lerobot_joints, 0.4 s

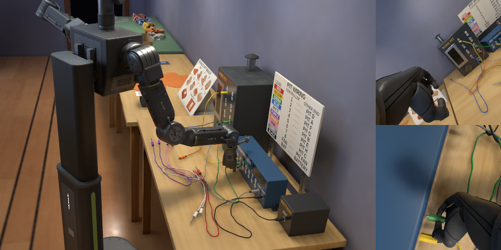R joints 9 14 10 71 17 -70 132, 499 -355 37, 68 34 -65, -50 -43 -75, 1, tips 11 29 89, 16 47 91, 6 38 53, -9 36 47, -18 35 43. L joints 24 106 -53 135 21 -6 64, 399 300 353, 29 -17 -94, -81 47 -34, 13, tips 14 -22 90, 14 -58 92, 5 -37 62, -8 -34 55, -18 -33 50. Torso joints 932. Base. Camera -832 -1374 994, 64 65 -42, 73 -68 5
{"right_j1.pos": 9.4, "right_j2.pos": 14.2, "right_j3.pos": 9.8, "right_j4.pos": 71.3, "right_j5.pos": 16.6, "right_j6.pos": -70.3, "right_j7.pos": 131.9, "right_grip.pos": 1, "right_thumb_x.pos": 10.8, "right_thumb_y.pos": 28.8, "right_thumb_z.pos": 89.3, "right_index_x.pos": 16.3, "right_index_y.pos": 46.9, "right_index_z.pos": 90.9, "right_middle_x.pos": 5.9, "right_middle_y.pos": 37.7, "right_middle_z.pos": 52.6, "right_ring_x.pos": -8.9, "right_ring_y.pos": 35.8, "right_ring_z.pos": 47.0, "right_little_x.pos": -18.3, "right_little_y.pos": 35.2, "right_little_z.pos": 42.6, "left_j1.pos": 24.5, "left_j2.pos": 106.5, "left_j3.pos": -53.4, "left_j4.pos": 135.0, "left_j5.pos": 20.8, "left_j6.pos": -6.4, "left_j7.pos": 63.5, "left_grip.pos": 16, "left_thumb_x.pos": 14.3, "left_thumb_y.pos": -21.5, "left_thumb_z.pos": 90.5, "left_index_x.pos": 14.3, "left_index_y.pos": -57.6, "left_index_z.pos": 91.6, "left_middle_x.pos": 5.4, "left_middle_y.pos": -36.7, "left_middle_z.pos": 62.2, "left_ring_x.pos": -8.0, "left_ring_y.pos": -34.0, "left_ring_z.pos": 55.1, "left_little_x.pos": -17.8, "left_little_y.pos": -32.9, "left_little_z.pos": 50.3, "t1.pos": 932.1, "forward.pos": 0.0, "left.pos": 0.0, "turn_left.pos": 0.0}

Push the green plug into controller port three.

{"right_j1.pos": 9.4, "right_j2.pos": 14.7, "right_j3.pos": 12.5, "right_j4.pos": 69.6, "right_j5.pos": 23.5, "right_j6.pos": -68.2, "right_j7.pos": 127.1, "right_grip.pos": 0, "right_thumb_x.pos": 16.4, "right_thumb_y.pos": 44.6, "right_thumb_z.pos": 80.8, "right_index_x.pos": 18.5, "right_index_y.pos": 31.1, "right_index_z.pos": 80.4, "right_middle_x.pos": 5.8, "right_middle_y.pos": 37.7, "right_middle_z.pos": 52.5, "right_ring_x.pos": -9.0, "right_ring_y.pos": 36.0, "right_ring_z.pos": 46.8, "right_little_x.pos": -18.0, "right_little_y.pos": 35.2, "right_little_z.pos": 42.6, "left_j1.pos": 23.9, "left_j2.pos": 106.3, "left_j3.pos": -52.9, "left_j4.pos": 134.9, "left_j5.pos": 21.0, "left_j6.pos": -6.6, "left_j7.pos": 63.4, "left_grip.pos": 17, "left_thumb_x.pos": 14.4, "left_thumb_y.pos": -21.4, "left_thumb_z.pos": 90.5, "left_index_x.pos": 14.3, "left_index_y.pos": -57.9, "left_index_z.pos": 91.6, "left_middle_x.pos": 5.4, "left_middle_y.pos": -36.4, "left_middle_z.pos": 62.0, "left_ring_x.pos": -8.0, "left_ring_y.pos": -33.9, "left_ring_z.pos": 54.8, "left_little_x.pos": -17.7, "left_little_y.pos": -33.0, "left_little_z.pos": 50.3, "t1.pos": 932.1, "forward.pos": 0.0, "left.pos": 0.0, "turn_left.pos": 0.0}
